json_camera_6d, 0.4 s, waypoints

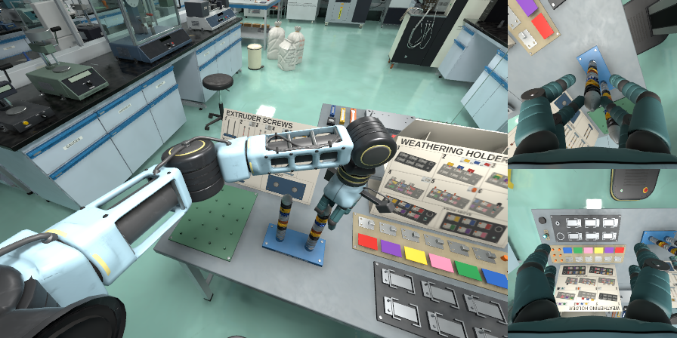R 501 124 232, 0 70 72, -95 -23 22, 112, tips 19 -66 131, 19 66 131, -19 66 131, -19 -66 131. L 196 108 513, 1 69 72, -75 48 -46, 46, tips 19 31 131, 19 -31 131, -19 -18 132, -19 18 132. Base. Head 19 46. Camera 687, 0 -70 -72
{"right": {"position": [0.501, 0.124, 0.232], "rotation": [-0.322, 0.680, -0.659, -0.947, -0.231, 0.224], "gripper": 0.112, "thumb": [0.019, -0.066, 0.131], "index": [0.019, 0.066, 0.131], "middle": [-0.019, 0.066, 0.131], "ring": [-0.019, -0.066, 0.131]}, "left": {"position": [0.196, 0.108, 0.513], "rotation": [0.665, 0.535, -0.521, -0.747, 0.482, -0.458], "gripper": 0.046, "thumb": [0.019, 0.031, 0.131], "index": [0.019, -0.031, 0.131], "middle": [-0.019, -0.018, 0.132], "ring": [-0.019, 0.018, 0.132]}, "base": [0.000, 0.000, 0.000], "head": [0.329, 0.801]}

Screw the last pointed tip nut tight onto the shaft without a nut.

{"right": {"position": [0.500, 0.124, 0.232], "rotation": [-0.322, 0.680, -0.659, -0.947, -0.230, 0.225], "gripper": 0.112, "thumb": [0.019, -0.066, 0.131], "index": [0.019, 0.066, 0.131], "middle": [-0.019, 0.066, 0.131], "ring": [-0.019, -0.066, 0.131]}, "left": {"position": [0.176, 0.110, 0.510], "rotation": [-0.313, 0.684, -0.659, -0.950, -0.226, 0.217], "gripper": 0.045, "thumb": [0.019, 0.031, 0.131], "index": [0.019, -0.030, 0.131], "middle": [-0.019, -0.005, 0.127], "ring": [-0.019, 0.005, 0.127]}, "base": [0.000, 0.000, 0.001], "head": [0.329, 0.801]}
